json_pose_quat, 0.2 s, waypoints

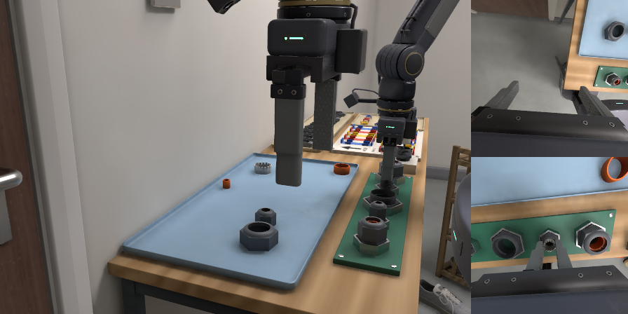R 304 -106 877, 1 0 -100, 0 -100 0, 21. L 341 413 1051, 0 0 -100, 0 -100 0, 110. Base. Camera 240 806 1164, 39 -88 -28, -91 -41 -1
{"right": {"position": [0.304, -0.106, 0.877], "rotation": [0.002, -1.000, 0.002, -0.004], "gripper": 0.021}, "left": {"position": [0.341, 0.413, 1.051], "rotation": [0.001, 1.000, -0.001, 0.000], "gripper": 0.110}, "base": [0.000, 0.000, 0.000]}

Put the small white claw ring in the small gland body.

{"right": {"rotation": [0.001, -1.000, 0.001, -0.001], "gripper": 0.029}, "left": {"rotation": [0.001, 1.000, 0.000, -0.001]}}
